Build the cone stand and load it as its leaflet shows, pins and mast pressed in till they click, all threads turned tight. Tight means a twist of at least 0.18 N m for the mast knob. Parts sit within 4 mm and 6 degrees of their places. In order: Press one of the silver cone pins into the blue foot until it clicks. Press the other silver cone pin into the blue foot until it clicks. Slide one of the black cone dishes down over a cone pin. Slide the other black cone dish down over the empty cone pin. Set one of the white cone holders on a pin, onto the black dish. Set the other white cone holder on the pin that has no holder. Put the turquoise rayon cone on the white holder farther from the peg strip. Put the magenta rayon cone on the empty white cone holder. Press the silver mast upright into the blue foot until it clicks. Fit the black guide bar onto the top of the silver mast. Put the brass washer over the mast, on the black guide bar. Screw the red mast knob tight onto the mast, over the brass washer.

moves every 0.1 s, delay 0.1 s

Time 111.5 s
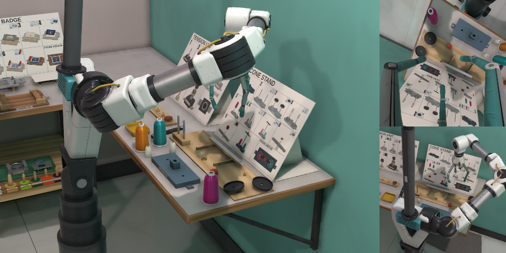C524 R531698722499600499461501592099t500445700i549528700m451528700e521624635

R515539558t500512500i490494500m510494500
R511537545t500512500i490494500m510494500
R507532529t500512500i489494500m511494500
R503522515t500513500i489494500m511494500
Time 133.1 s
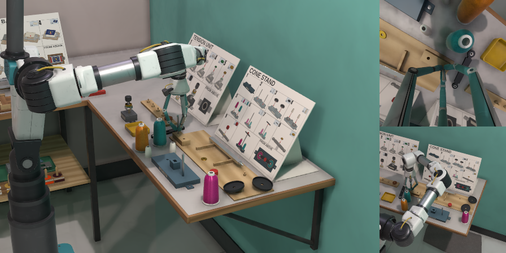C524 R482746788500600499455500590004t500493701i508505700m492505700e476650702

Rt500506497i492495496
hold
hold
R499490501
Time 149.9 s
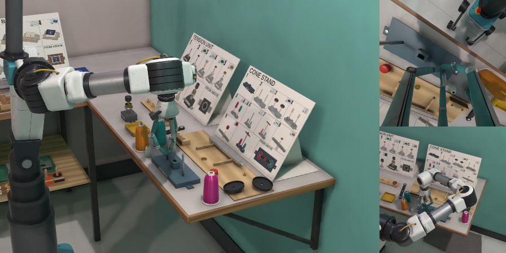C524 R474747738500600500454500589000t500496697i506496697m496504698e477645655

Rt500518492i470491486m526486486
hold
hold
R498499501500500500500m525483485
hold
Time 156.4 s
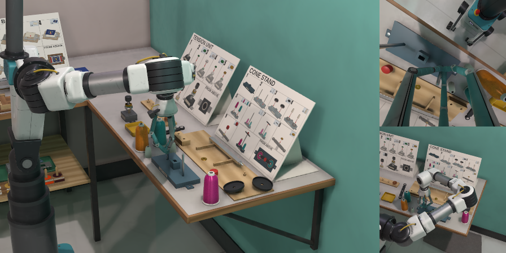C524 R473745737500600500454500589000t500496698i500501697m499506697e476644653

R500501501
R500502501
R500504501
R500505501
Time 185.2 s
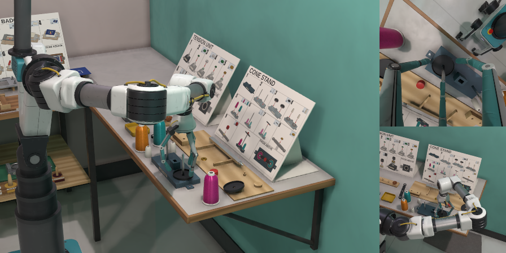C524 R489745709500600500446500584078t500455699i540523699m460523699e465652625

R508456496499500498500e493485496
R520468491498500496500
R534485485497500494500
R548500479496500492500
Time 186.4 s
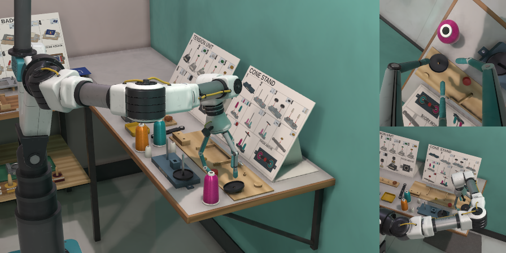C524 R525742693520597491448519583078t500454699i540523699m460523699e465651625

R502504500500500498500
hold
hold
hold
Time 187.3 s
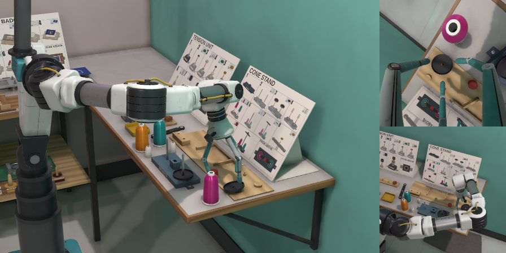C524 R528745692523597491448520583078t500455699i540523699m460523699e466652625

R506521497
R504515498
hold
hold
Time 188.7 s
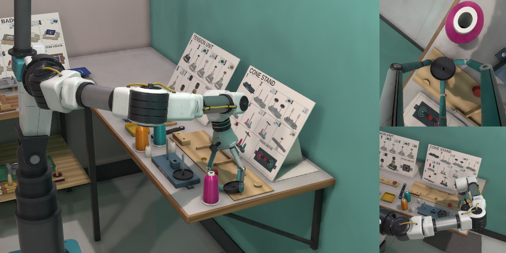C524 R530753691520598493447517583065t500461699i534520699m466519699e467655626

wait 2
R499490501
R498480502
R492465506500497501500
R484454512500493503500
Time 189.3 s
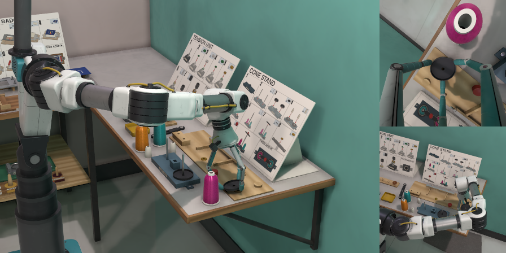C524 R530751691520598493447517583065t500461699i534520699m466519699e466654626

R472450524500489504500e497483499
R461452534500487505500e501483504
R451460543500486506500e503483509
R446468547500486507500e507485514
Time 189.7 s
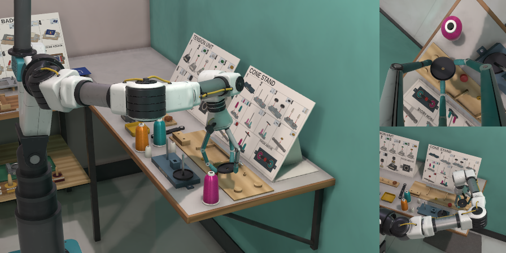C524 R525739696518598495440515579065t500461699i534520699m466519699e465650625

R443475549500486507500e509487516
R441478551501485507500e511489520
R440481551501485507500e513489526
R440482551501485507500e514488530
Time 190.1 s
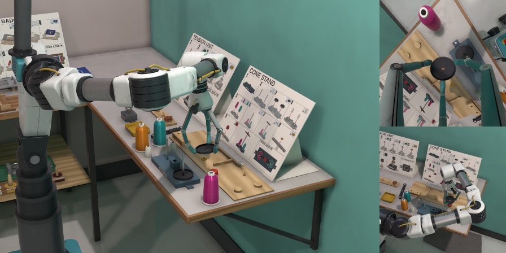C524 R507729710512599497428511568065t500461699i534520699m466519699e468645631

R440486551500485507500e516489534
R442490551501486506500e516491537
R448500545501488506500e515496536
R457509537501490505500e513500530
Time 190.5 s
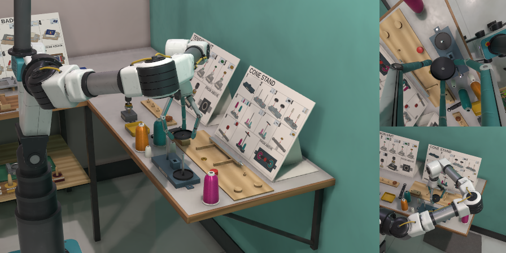C524 R488724727506600499417505555065t500461699i534520699m466519699e473640642

R471517524500493504500
R484519513
R492514505
R496508502
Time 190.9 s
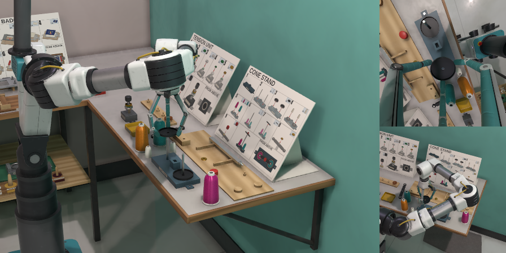C524 R475727739500600499411501546065t500461699i534520699m466519699e477640651

R498503501501500500500
hold
hold
hold
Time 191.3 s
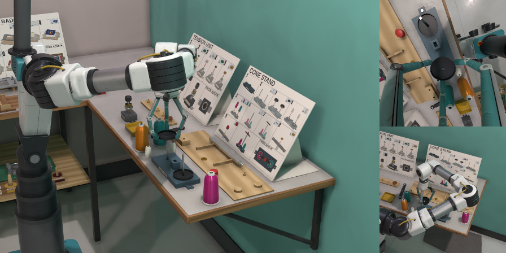C524 R474730739500600500411500545065t500461699i534520699m466519699e477641652

hold
Rt500509499i488494498m512494498
R499501500i487493498m513493498
R499503500
R499504500
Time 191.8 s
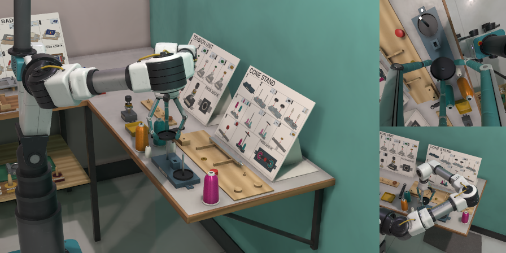C524 R474730739500600500411500545064t500462699i534520699m467519699e477641651

R499503500
R499503501
R499502501
R499502501
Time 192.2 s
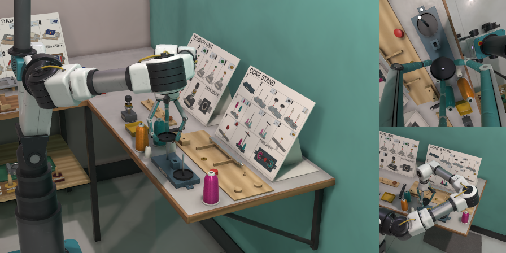C524 R474731739500600500411500545064t500462699i534520699m467519699e478642651

R499502501
R498502500
R498502500
hold
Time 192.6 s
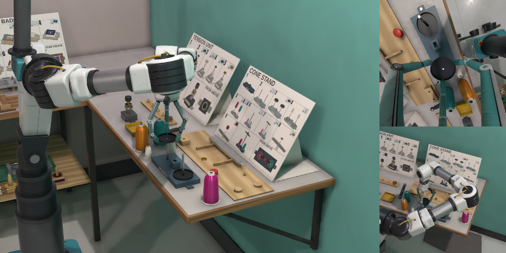C524 R474733739500600500411500545064t500462699i534520699m467519699e478643652

hold
R499499501
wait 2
R499506501
R499513500
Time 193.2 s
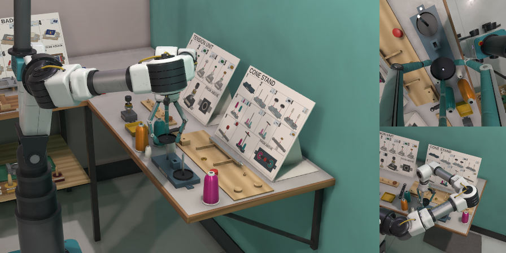C524 R474733739500600500411500545064t500462699i534520699m467519699e478643652

R499524500
R499531500
R498536499
R498536499
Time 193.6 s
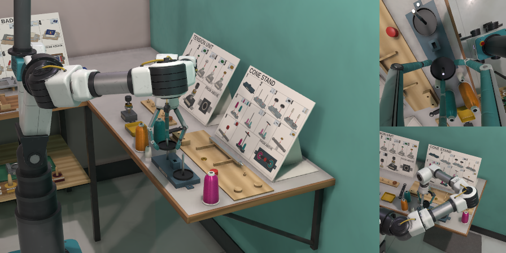C524 R474741739500600500411500545064t500462699i534520699m467519699e479646652

R499531499
R499522500
R499513500t500509499i487492498m513494498
hold
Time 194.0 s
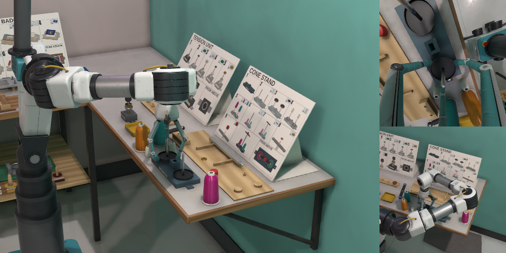C524 R474751738500600500411500545064t500462699i534520699m467519699e480651654

hold
hold
Rt500505499i494496499m507497499
R499499501t500500499i500500501m500500501
Rt500499500i501501500m499500500
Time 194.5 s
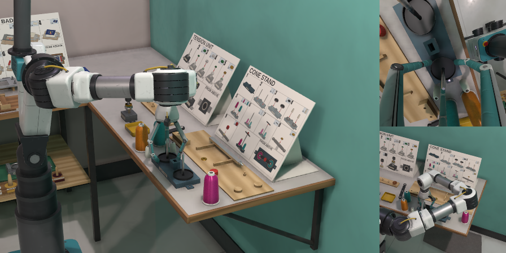C524 R474751738500600500411500545065t500461699i534520699m467520699e480652654

R499498500t500499500i501501500m498501500
Rt500498501i502501500
Rt500497500i502501500m498501500
Rt500495500i505502500m496502500
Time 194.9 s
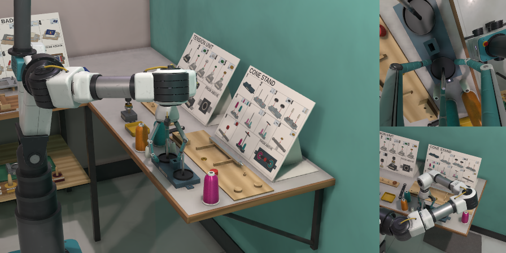C524 R474751738500600500411500545070t500459699i536521700m465521700e480652654

Ri503502500m496502500
Ri502501500
hold
R498495501t500506500i495497500m505497500
R498488501t500511500i490494500m510494500
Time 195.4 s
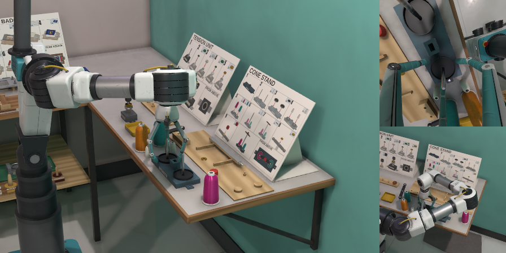C524 R474751738500600500411500545078t500455699i539523699m461523700e480652654

R498476501t500512500i490494500m510494500
R499462501t500512500i490494500m510494500
R499453501t500511500i490494500m510494500
R499450502t500502500i496498499m504497499
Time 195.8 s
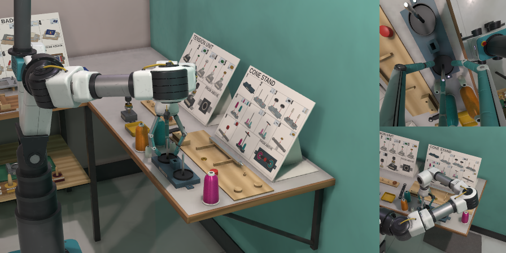C524 R474743738500600501411500545047t500471699i526515700m474515700e479649653

R499457507t500507499i491494498m509494498
R501469515t500503500i497498500m503498500
R503485529t500503500i497498500m503498500
R506501543i501501501m498501501
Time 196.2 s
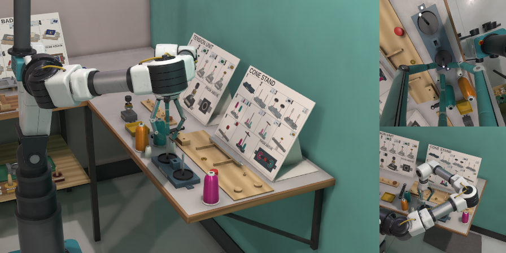C524 R474731740500600501411500545030t500478699i519510698m482510698e478644652

R507515550
R507526550
R505530540500500499500
R503528526
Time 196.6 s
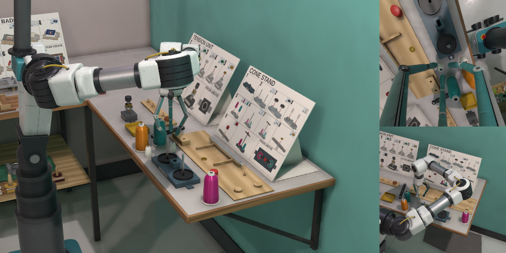C524 R477736756500600500411500545032t500477699i520511699m480511699e482645667

R500521514
hold
hold
hold
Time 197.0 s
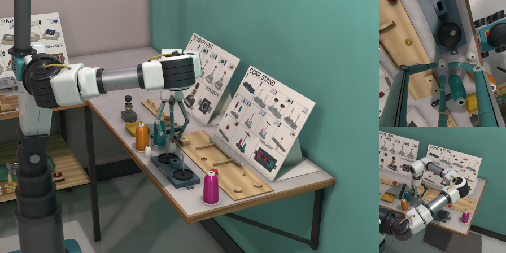C524 R478742761500600500411500545032t500477699i520511699m480511699e484649675

hold
R499499500
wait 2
R499508500
R500516500
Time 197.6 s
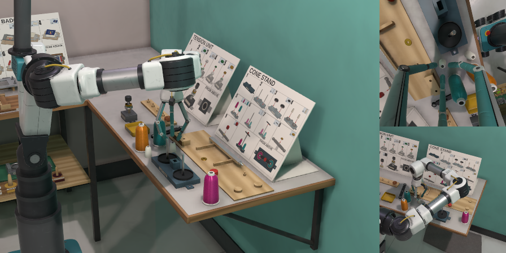C524 R478742761500600500411500545032t500477699i520511699m480511699e484649675

R500523500500500501500
R500523501
R499517501
hold
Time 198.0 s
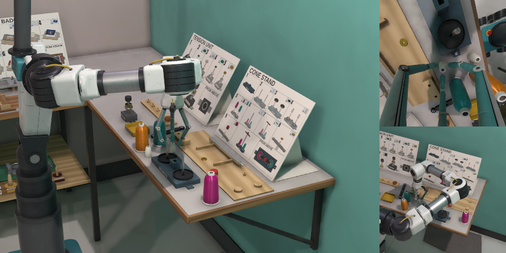C524 R478749761499600500411500545032t500477699i520511699m480511699e484653675

hold
hold
hold
Rt500502500i498499500m502499500
Rt500507500i493496500m507496500
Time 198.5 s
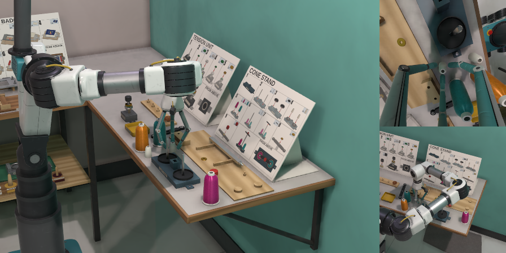C524 R478751761499600500411499545032t500477699i520511699m480511699e484654676

Rt500500501i499499500m501500500
Rt500504499i493496498m507496498
Rt500502500i498499500m502499500
Rt500505500i497498501m503498501
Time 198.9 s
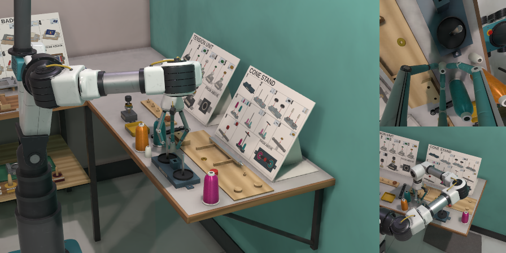C524 R478751761499600500411499545020t500482699i514508698m486508698e484654676

Rt500499500i500500501m500500501
Rt500503498i494497497m506497497
hold
Rt500506499i494496498m506497498
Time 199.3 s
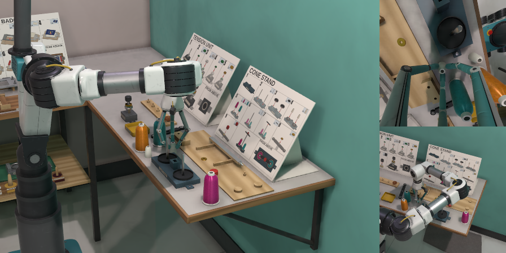C524 R478751761499600500411500545018t500483698i513507699m487507699e484654676

Ri495497499
hold
Rt500504499i494496498m506496498
hold
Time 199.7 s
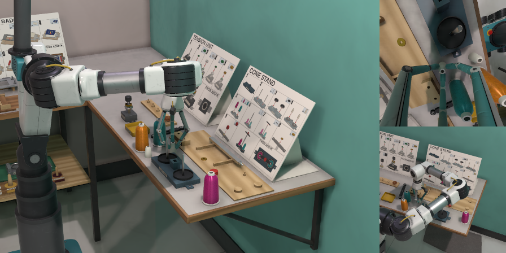C524 R478751761499600500411500545018t500484699i513508699m487508699e484654676

hold
R499492500
R499483499
R500468495
R501456488
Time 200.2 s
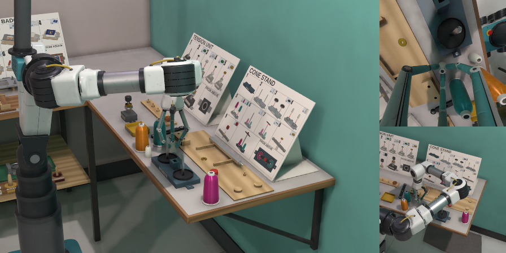C524 R478749761500600500411500545018t500484699i513508699m487508699e484653675

R504448474
R506447461
R508452448
R510460440
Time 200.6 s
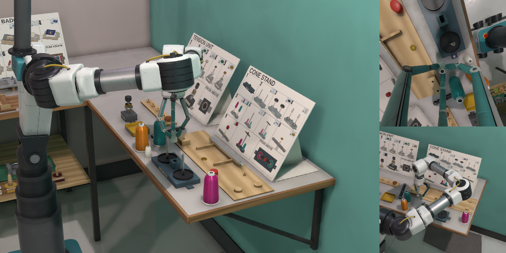C524 R479737756500600500411500545018t500484699i513508699m487508699e482647666

R511468434
R512474431499500499500
R512480430
R511485431
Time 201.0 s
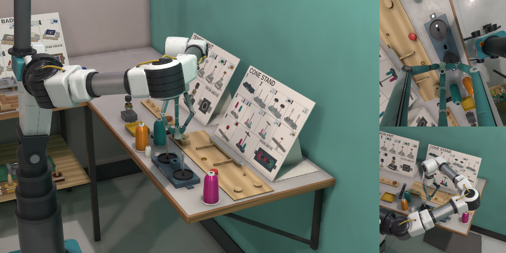C524 R484723734500600501411500545018t500484699i513507699m487508699e476645645

R510493439
R508501451
R505509468
R502514483
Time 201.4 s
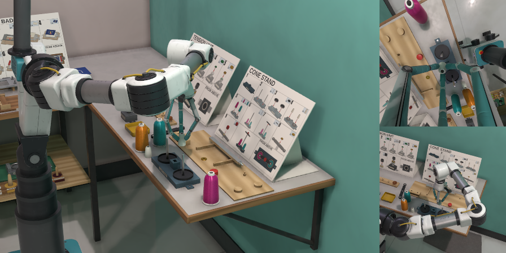C524 R488720713501600501411500545018t500484699i513507699m487508699e466648627

R500511494
hold
R499501500
hold
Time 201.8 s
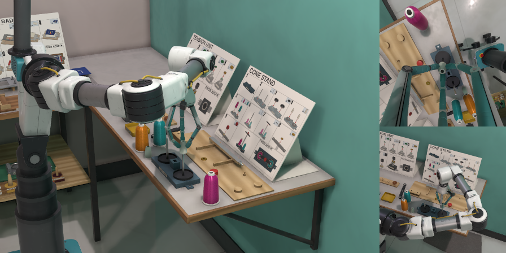C524 R488724709500600500411500545018t500484699i513507699m487508699e464650623

hold
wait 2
R498500501t500508498i490495497m510494497
R498502502t500509497i489494496m511494496
R498504502
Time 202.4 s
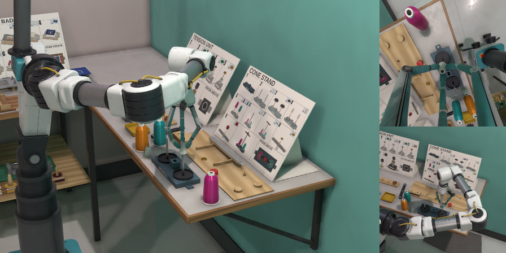C524 R488725708501600500411501545017t500484699i512508699m487507699e464651623

R498504502
R499503501i489493496m511493496
R499503501
hold
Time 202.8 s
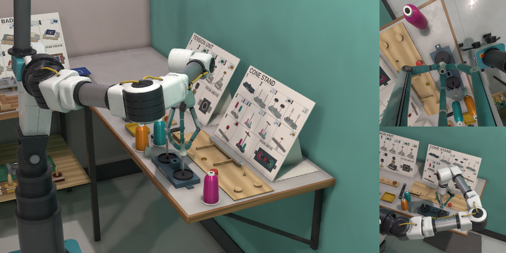C524 R488726709501600500411501545017t500485699i512508699m487508699e464651624

R499502501
R499502500
R498502500
R498502500
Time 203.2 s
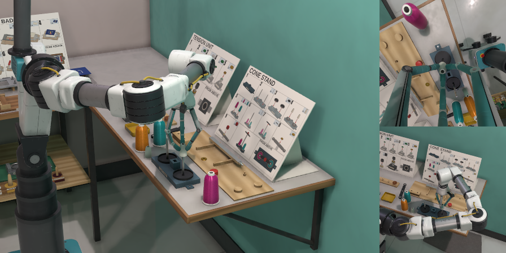C524 R488727709501600500411501545017t500485699i512508699m487508699e464651624

hold
hold
R499499501
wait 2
R499505501e500508498
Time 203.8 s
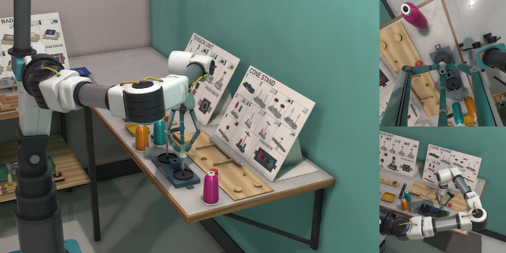C524 R488728709501600500411501545017t500485699i512508699m487508699e464652624

R499513500
R499523500
R498530500
R497534501
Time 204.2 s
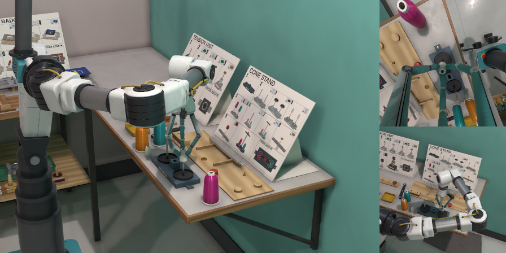C524 R488733709501600500411501545017t500485699i512508699m487508699e465654624

R498535500
R498529501
R498521500
R498512501
